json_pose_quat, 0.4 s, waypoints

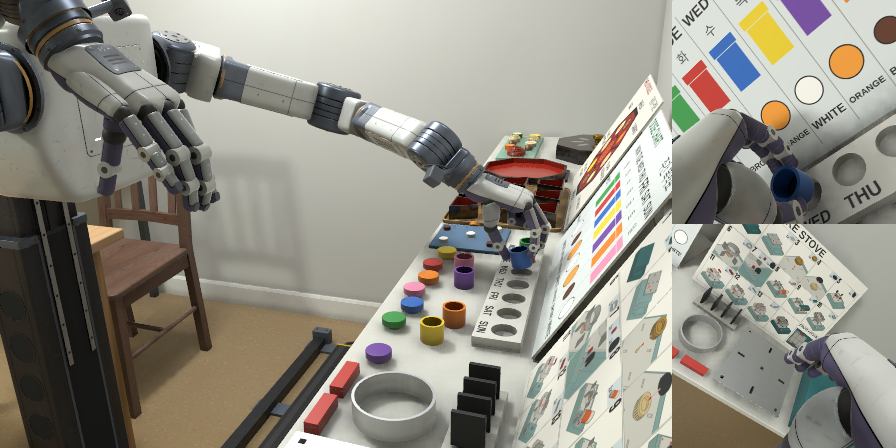R 460 -333 301, 0 0 -100, 100 0 0, 96, tips 15 -12 123, 21 106 124, 4 106 125, -13 107 122, -28 104 102. L 738 212 56, 24 0 -97, -97 0 -24, 27, tips 15 -25 125, 23 -65 126, 6 -68 125, -10 -43 56, -22 -42 51. Base. Camera 848 -796 459, -38 87 -33, 92 38 -5
{"right": {"position": [0.460, -0.333, 0.301], "rotation": [0.000, -0.707, -0.707, 0.000], "gripper": 0.096, "thumb": [0.015, -0.012, 0.123], "index": [0.021, 0.106, 0.124], "middle": [0.004, 0.106, 0.125], "ring": [-0.013, 0.107, 0.122], "little": [-0.028, 0.104, 0.102]}, "left": {"position": [0.738, 0.212, 0.056], "rotation": [0.087, -0.701, 0.702, -0.087], "gripper": 0.027, "thumb": [0.015, -0.025, 0.125], "index": [0.023, -0.065, 0.126], "middle": [0.006, -0.068, 0.125], "ring": [-0.010, -0.043, 0.056], "little": [-0.022, -0.042, 0.051]}, "base": [0.000, 0.000, 0.000]}

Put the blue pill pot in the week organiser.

{"left": {"position": [0.738, 0.212, 0.046], "rotation": [0.085, -0.701, 0.703, -0.084], "gripper": 0.012, "thumb": [0.017, -0.037, 0.122], "index": [0.022, -0.057, 0.123], "middle": [0.006, -0.064, 0.124], "little": [-0.021, -0.041, 0.051]}}
